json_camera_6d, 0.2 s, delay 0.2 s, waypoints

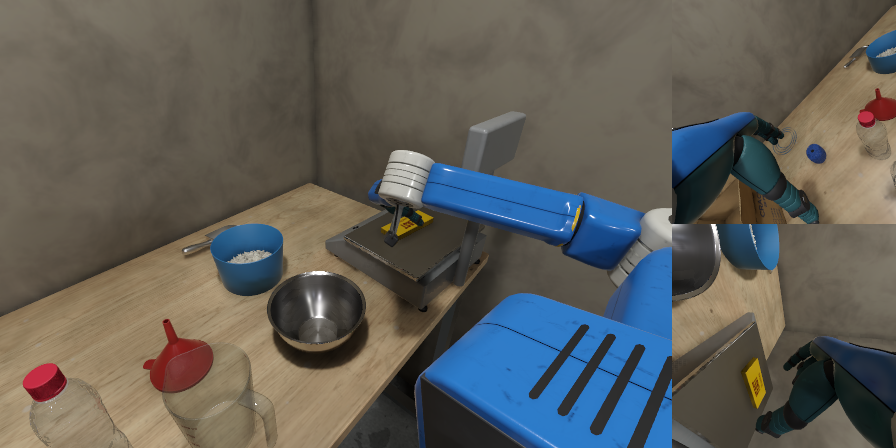R 139 -24 705, 55 37 75, -62 -41 66, 51, tips 15 1 124, 15 92 125, 6 44 74. L -419 130 170, 0 85 52, 68 38 -62, 96, tips 15 12 123, 21 -106 124, 4 -106 125. Base. Head -43 31. Camera 482, 0 -85 -52
{"right": {"position": [0.139, -0.024, 0.705], "rotation": [-0.550, 0.835, -0.001, -0.625, -0.410, 0.665], "gripper": 0.051, "thumb": [0.015, 0.001, 0.124], "index": [0.015, 0.092, 0.125], "middle": [0.006, 0.044, 0.074]}, "left": {"position": [-0.419, 0.130, 0.170], "rotation": [0.730, -0.356, 0.583, 0.683, 0.380, -0.624], "gripper": 0.096, "thumb": [0.015, 0.012, 0.123], "index": [0.021, -0.106, 0.124], "middle": [0.004, -0.106, 0.125]}, "base": [0.000, 0.000, 0.000], "head": [-0.750, 0.549]}

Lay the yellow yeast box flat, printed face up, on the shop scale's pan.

{"right": {"position": [0.141, -0.024, 0.675], "rotation": [-0.551, 0.834, -0.002, -0.620, -0.408, 0.670], "gripper": 0.051, "thumb": [0.015, 0.002, 0.124], "index": [0.015, 0.092, 0.125], "middle": [0.006, 0.044, 0.074]}, "left": {"position": [-0.419, 0.130, 0.170], "rotation": [0.730, -0.356, 0.583, 0.683, 0.381, -0.623], "gripper": 0.096, "thumb": [0.015, 0.012, 0.123], "index": [0.021, -0.106, 0.124], "middle": [0.004, -0.106, 0.125]}, "base": [0.000, -0.001, 0.000], "head": [-0.750, 0.549]}
